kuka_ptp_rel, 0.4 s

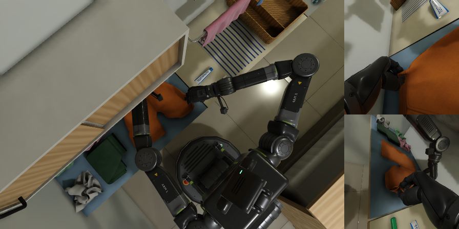R joints 118 67 -121 128 77 -30 13, 428 -166 53, 9 12 -99, 60 79 14, 0, tips 17 46 120, 21 60 126, 4 57 125, -12 53 122, -28 54 109. L joints 91 -5 -84 34 98 -53 -42, 667 -99 15, 12 4 -99, -30 95 0, 0, tips 17 -48 119, 21 -61 125, 4 -58 123, -12 -58 122, -27 -60 109. Torso joints 186. Base. Camera 361 56 1179, 8 -9 -99, -71 -70 0

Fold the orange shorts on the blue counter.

L: PTP_REL {A1 0.00, A2 0.88, A3 -0.11, A4 1.40, A5 -0.25, A6 0.07, A7 0.65}
L: SET_thumb({thumb_x -1.3, thumb_y 8.9, thumb_z 4.9})
L: SET_index({index_x 0.7, index_y -5.3, index_z 2.5})
L: SET_middle({middle_x -0.1, middle_y -1.6, middle_z 0.4})
L: SET_ring({ring_x 0.0, ring_y 1.7, ring_z 0.0})
L: SET_little({little_x -0.1, little_y 1.8, little_z 0.0})
